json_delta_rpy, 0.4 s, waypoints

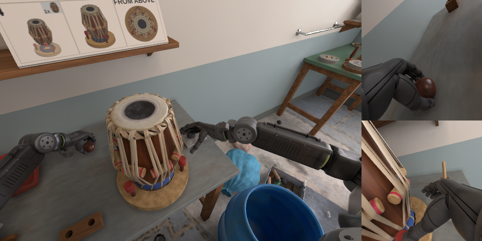R 472 -127 862, -11 81 -57, 99 14 0, 81, tips 13 -11 103, 18 89 104, 3 90 105, -10 90 102, -24 88 85. L 634 270 746, 12 -7 -99, -85 50 -13, 43, tips 13 -10 105, 18 -65 105, 3 -66 105, -10 -61 102, -23 -61 92. Base. Head -14 43. Camera 134 -20 1290, 71 -18 -68, -24 -97 0

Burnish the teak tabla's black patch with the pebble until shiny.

{"right": {"position": {"x": -0.1, "y": -0.2, "z": 0.1}, "thumb": {"thumb_x": 0.2, "thumb_y": 0.2, "thumb_z": 0.1}, "index": {"index_x": 0.1, "index_y": -0.2, "index_z": 0.1}, "middle": {"middle_x": 0.0, "middle_y": -0.2, "middle_z": 0.2}, "ring": {"ring_x": 0.1, "ring_y": 0.0, "ring_z": 0.0}, "little": {"little_x": -0.1, "little_y": -0.5, "little_z": 0.5}}, "left": {"position": {"x": 0.3, "y": 0.4, "z": 14.2}, "rotation": {"roll": 0.0, "pitch": -0.1, "yaw": 0.0}, "grip": 0.34, "thumb": {"thumb_x": 0.2, "thumb_y": -26.3, "thumb_z": -6.0}, "index": {"index_x": -0.9, "index_y": 17.0, "index_z": -3.5}, "middle": {"middle_x": 0.5, "middle_y": 7.9, "middle_z": -1.8}, "ring": {"ring_x": 0.0, "ring_y": 2.9, "ring_z": -0.5}, "little": {"little_x": 0.1, "little_y": 0.2, "little_z": 0.0}}}
